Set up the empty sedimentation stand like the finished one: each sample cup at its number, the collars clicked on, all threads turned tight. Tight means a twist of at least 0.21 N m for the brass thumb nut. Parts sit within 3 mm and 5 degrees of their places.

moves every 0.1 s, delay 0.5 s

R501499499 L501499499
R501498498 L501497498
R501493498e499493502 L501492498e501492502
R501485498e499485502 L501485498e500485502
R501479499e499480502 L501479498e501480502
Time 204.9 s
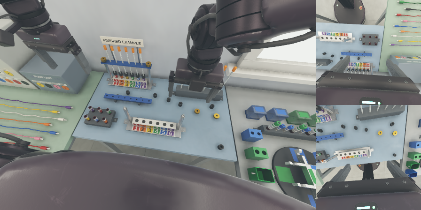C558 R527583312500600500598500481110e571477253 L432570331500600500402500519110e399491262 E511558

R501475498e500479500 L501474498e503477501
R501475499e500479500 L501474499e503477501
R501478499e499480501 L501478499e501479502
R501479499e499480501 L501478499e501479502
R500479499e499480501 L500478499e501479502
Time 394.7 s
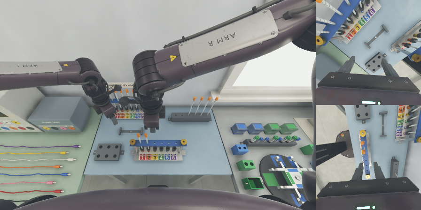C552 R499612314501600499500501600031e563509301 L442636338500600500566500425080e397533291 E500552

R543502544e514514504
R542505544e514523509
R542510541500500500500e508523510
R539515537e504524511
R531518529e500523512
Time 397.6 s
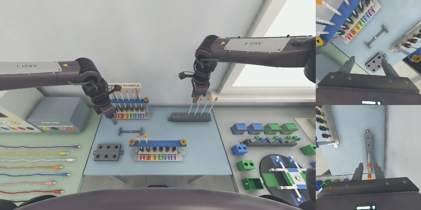C552 R550628362500600499500501600031e587529303 L442636338500600500566500425080e396533290 E500552

R501494499
R501488498
R500477498
R500467498
R499458498
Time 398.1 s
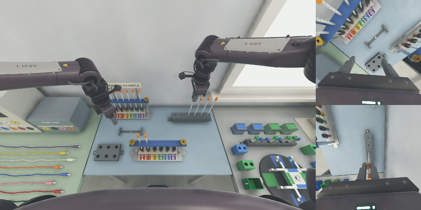C552 R550628362500600500500500600012e587529303 L442636338500600500566500425080e396533290 E500552

R497454496e494478493
R491456490e494477492
R484461482e493476491
R474469473500500500500e493477490
R467476465e491478489
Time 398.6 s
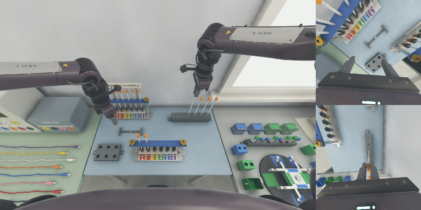C552 R550616362500600500500500600012e588524301 L442636338500600500566500425080e396533290 E500552

R463482460e490480490
R460485457e491486494
R460487456e488485494
R461487457e485484494
R460487456e483488497
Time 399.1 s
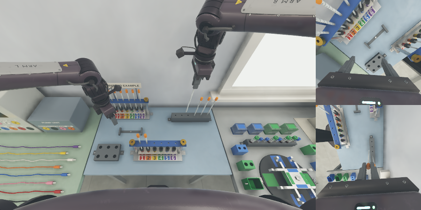C552 R541595353500600500500500600012e587511295 L442637338500600500566500425080e396533290 E500552

R460487456e482492500
R461490458e481495502
R464494461e479497503
R471500468
R479504477
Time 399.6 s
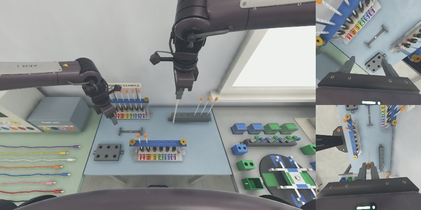C552 R519587330501600501500499600012e582501290 L442637338500600500566500425080e396533290 E500552

R489506487
R496505495
hold
R501500498
hold
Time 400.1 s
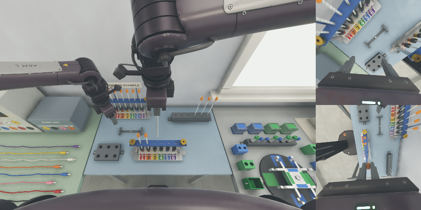C552 R500584310501600500500500600012e572498291 L442636338500600500566500425080e396533291 E500552

hold
hold
R502500499
R503500499
R504500499
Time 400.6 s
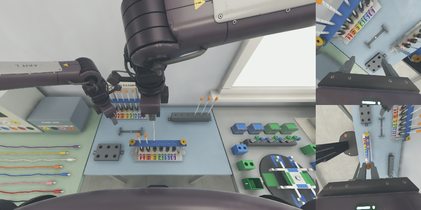C552 R497586308500600500500500600012e569499292 L442636338500600500566500425080e396533291 E500552

R503500499
hold
hold
hold
hold
hold
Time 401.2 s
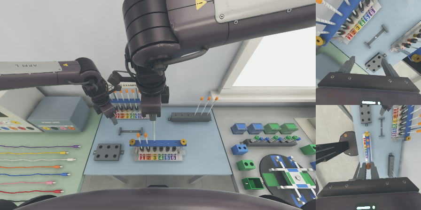C552 R498586308500600500500500600012e570499292 L442636338500600500566500425080e396533291 E500552

hold
hold
R501499498
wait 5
R501504498
R501509496
R501512496
R501512497
R501509498
R501506499
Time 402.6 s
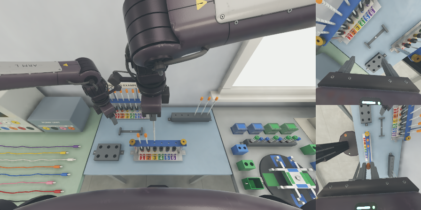C552 R498587308500600500500500600012e570499292 L442636338500600500566500425080e396533291 E500552

hold
hold
hold
R501505499
R501513499
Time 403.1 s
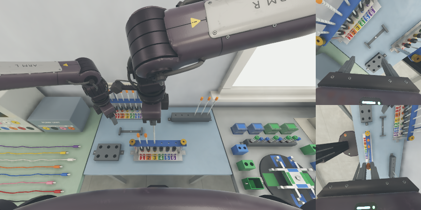C552 R498592307500600500500500600012e569501294 L442636338500600500566500425080e396533291 E500552

R501524500499500500500e493509509
R500533502e490514512
R500535501499500500500e490517513
R501533499
R501531499500500500500
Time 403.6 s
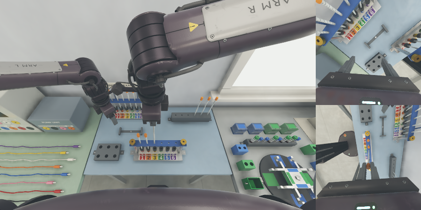C552 R498594308500600500500500600012e569502295 L442636338500600500566500425080e396533291 E500552

R501531498
R502528499
R501523499
R501516499
R501509499500500500514
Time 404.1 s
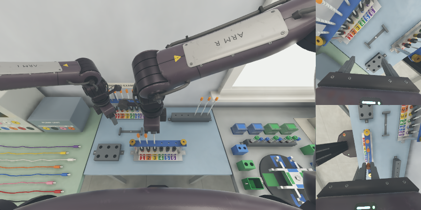C552 R497614308501600498500502600012e564512302 L442637338500600500566500425080e396533290 E500552

hold
hold
hold
hold
hold
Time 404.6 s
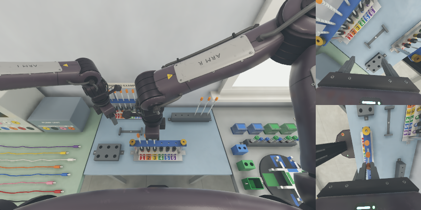C552 R497625308501600498500502600012e562518305 L442637338500600500566500425080e396533290 E500552

hold
R501495498e499495498
R502489499501500500505
R504481501
R507475504
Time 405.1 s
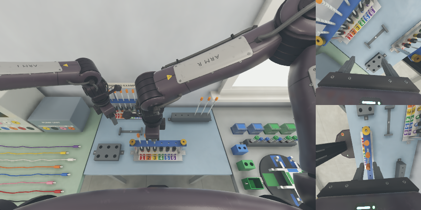C552 R497626308501600498500502600026e561519306 L442637338500600500566500425080e396533291 E500552

R517473512
R527474520
R537480529
R544487536501500500500e530492487
R547494538e527495488
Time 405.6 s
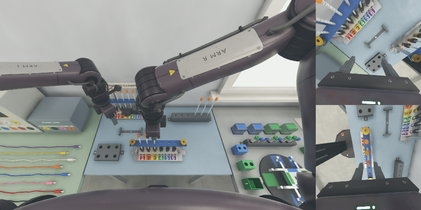C552 R499618310501600499500501600031e564514303 L442637338500600500566500425080e396533291 E500552

R547498539501500500500
R548501539
R548502540
R548503540e516515502
R547504539e515522506
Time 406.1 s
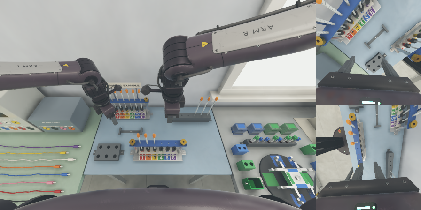C552 R518609327501600500500500600031e580508297 L442636338500600500566500425080e396533291 E500552

R546508536e509520507
R543511534501500500500e503518508
R534513526e501520509
R524515517
R513513509
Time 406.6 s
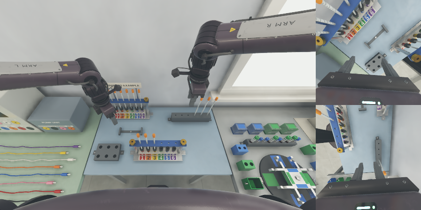C552 R544611349500600500500500600031e591515296 L442637338500600500566500425080e396533290 E500552

R505508503
R501503499500500500500
hold
hold
R500500499
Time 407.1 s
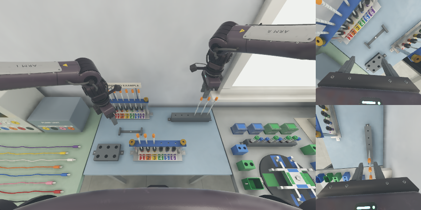C552 R560618362500600500500500600031e593522298 L442636338500600500566500425080e395533290 E500552

hold
R499502498
R498506498
R497511498e498513506
R498516498e499518507
R499517498
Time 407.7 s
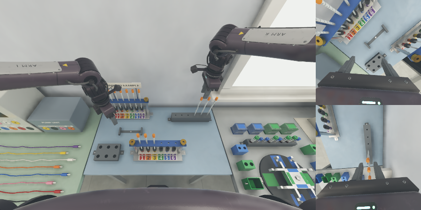C552 R561619363500600500500500600031e593524299 L442636338500600500566500425080e396533290 E500552

R500512498
R500505498500500500479
hold
hold
hold
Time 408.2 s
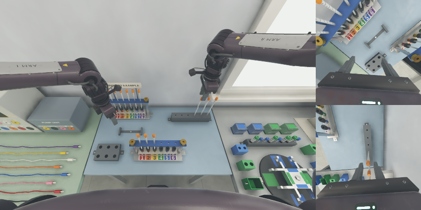C552 R560625362500600500500500600031e593529300 L442636338500600500566500425080e396533290 E500552

hold
hold
R500497499
R500492498
R500482498
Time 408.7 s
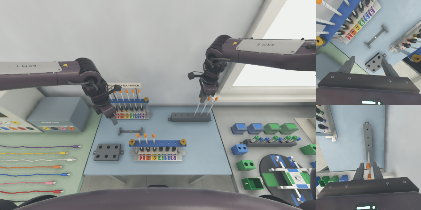C552 R560628362500600500500500600012e593530301 L442636338500600500566500425080e396533290 E500552

R501472498
R500462497
R499454496
R494453492e495478493
R488457484e494474491
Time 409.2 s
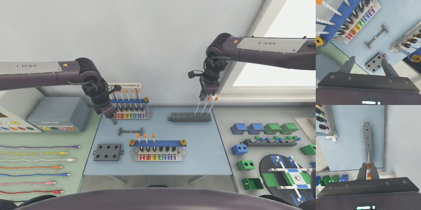C552 R560624362500600500500500600012e593528300 L442636338500600500566500425080e396533290 E500552

R479464475e494474489
R470472467e493474487
R464479461e493479489
R460484459500500500500e491480490
R458487458e489482493
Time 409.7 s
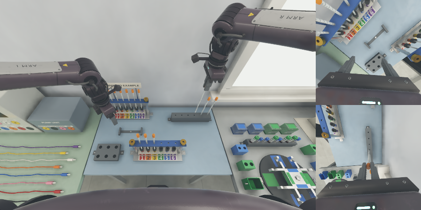C552 R558603360500600500500500600012e594520296 L442636338500600500566500425080e396533290 E500552

R457487458e488487497
R457486458e485486496
R457487457e481484495
R458489458e481488499
R460492460e481493504
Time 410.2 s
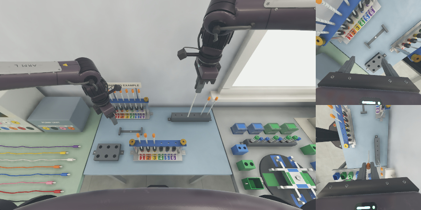C552 R537589339501600501500499600012e591504288 L442636338500600500566500425080e396533290 E500552

R466497466e481497506
R474504473
R483507482
R492507491
R498505496
